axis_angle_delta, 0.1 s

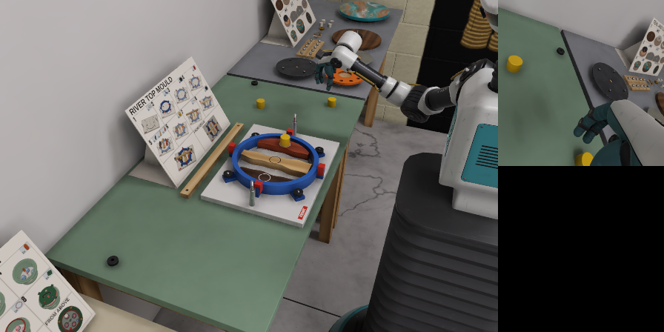R 512 -550 147, 0 1 -100, 72 -70 -1, 47, tips 15 16 125, 24 78 126, 6 77 126, -10 40 66, -21 39 60. Base. Camera 169 1006 970, 31 -73 -61, -92 -39 -1

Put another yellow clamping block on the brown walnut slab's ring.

position: -0.9 -5.6 -0.4; rotation: -0.03 0.00 -1.00 13.8; gripper: 4.6; thumb: 0.0 0.0 0.0; index: 0.0 0.0 0.0; ring: 0.0 0.0 0.0; little: 0.0 0.0 0.0
base: 0.0 0.0 0.0
